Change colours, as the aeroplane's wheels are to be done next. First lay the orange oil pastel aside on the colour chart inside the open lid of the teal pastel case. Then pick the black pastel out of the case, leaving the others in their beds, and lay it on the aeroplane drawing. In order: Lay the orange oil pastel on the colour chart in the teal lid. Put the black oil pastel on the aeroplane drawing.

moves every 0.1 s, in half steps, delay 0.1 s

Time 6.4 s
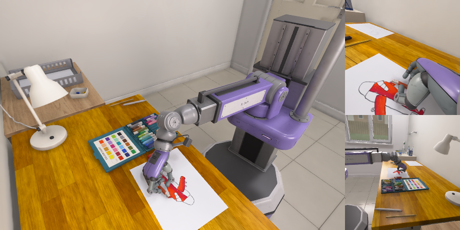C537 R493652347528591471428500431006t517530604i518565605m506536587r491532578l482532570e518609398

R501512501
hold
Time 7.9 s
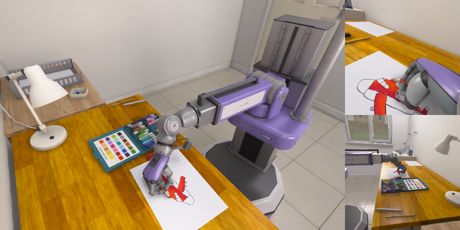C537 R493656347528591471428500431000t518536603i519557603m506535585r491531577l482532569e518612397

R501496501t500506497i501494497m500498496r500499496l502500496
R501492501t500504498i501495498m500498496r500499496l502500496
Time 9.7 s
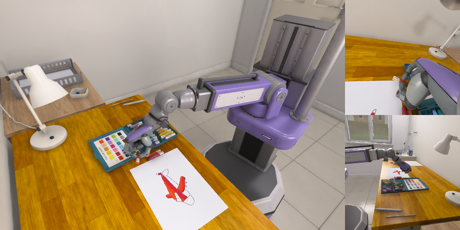C537 R468643374503591459400500494000t517537605i520556604m507533571r492529565l483531557e517602411

R447500557501540501500
R447504557501540501500
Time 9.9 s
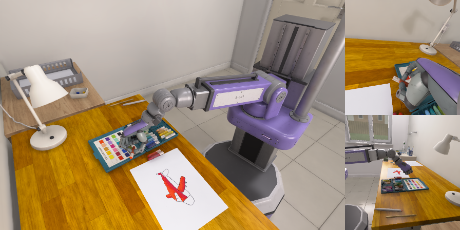C537 R462643380497591459400501508000t517537605i520556604m507533570r492529564l483531557e515602412

R448510559501540501500
R449518557501540501500
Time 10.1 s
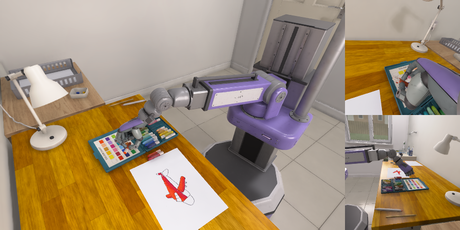C537 R457644386491591460402500521000t517537605i520556604m507533570r492529564l483531557e512602413

R457524548500538500500
R467532535500532500500
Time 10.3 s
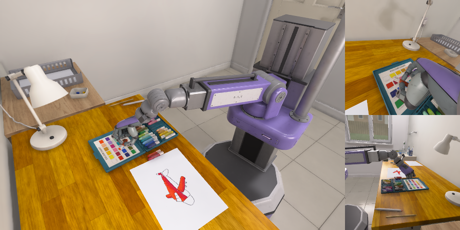C537 R452645391486591461406500534000t517537605i520556604m507533570r492529564l483531557e510604414

R481532523503522500500
R491530511503514500500
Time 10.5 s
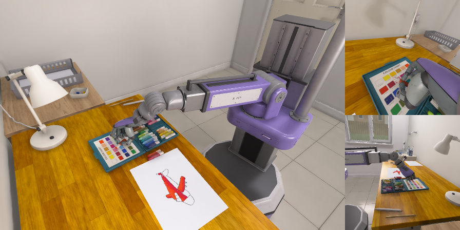C537 R449649395482591462410500543000t517537605i520556604m507533570r492529564l483531557e507606414

R497524506t500505496i500495497
R499518501t500503497i500497498
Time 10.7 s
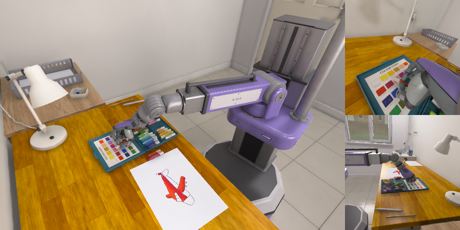C537 R448652395481591464412500547000t517537605i520556604m507533570r492529564l483531557e507608414

R501510501t500502497i500498499m500500503r499501500l501500503
Rm500500504r499501501l500500504
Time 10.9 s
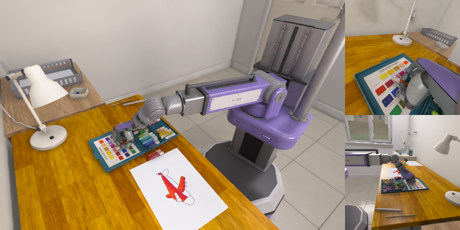C537 R448653396481591464412500547000t517537604i519556604m507533570r492529564l483531557e507610413

R501500501m500500505r499501502l500500504
Rl500500504
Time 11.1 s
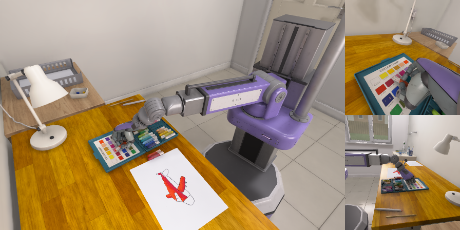C537 R448654395481591464412500547000t518537604i519557604m507533573r492529566l483531559e507611413

hold
R500498500t500501499r501500500l501500502
Ri500499500r500500499l501500500
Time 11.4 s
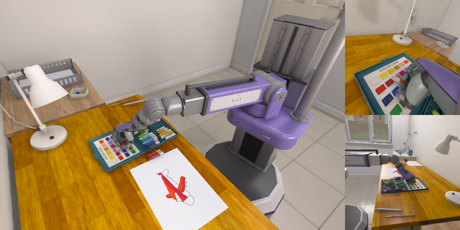C537 R448654396481591464412500547000t518537604i519557604m507533575r492530568l482531560e507611413

R500494500t500499500i500501500m500500499r500500499l500500499
R501490501
